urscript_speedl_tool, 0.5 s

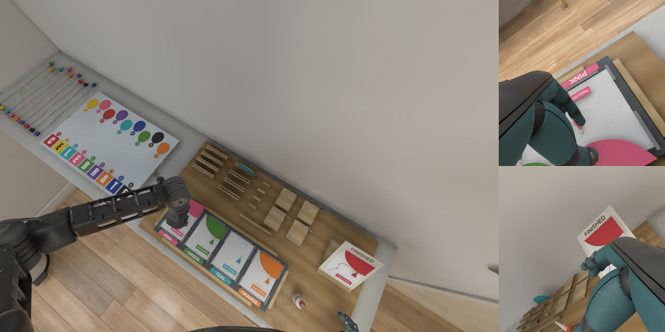R 242 729 -250, -73 13 67, 67 1 74, 96, tips 16 -12 123, 24 106 124, 6 106 126, -10 40 66. L -253 799 112, 13 96 26, 46 -29 84, 19, tips 15 -23 125, 15 -71 125, 6 -43 74, -10 -40 66. Base. Head 3 69. Camera 874, 0 93 36, 100 0 0

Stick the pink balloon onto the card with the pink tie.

speedl(in_tool([0.000, 0.000, 0.000, 0.00, 0.00, 0.00]), a=5) # right
rq_move(0) # right
set_thumb([0.000, 0.000, 0.000]) # right
set_index([0.000, 0.000, 0.000]) # right
set_middle([0.000, 0.000, 0.000]) # right
set_ring([0.000, 0.000, 0.000]) # right
speedl(in_tool([0.000, 0.000, 0.000, 0.00, 0.00, 0.00]), a=5) # left
rq_move(65) # left
set_thumb([0.000, 0.067, -0.003]) # left
set_index([0.000, -0.064, -0.004]) # left
set_middle([0.000, 0.000, 0.000]) # left
set_ring([0.000, 0.000, 0.000]) # left
set_base([0.000, 0.000, 0.000])
set_head([0.00, 0.00])
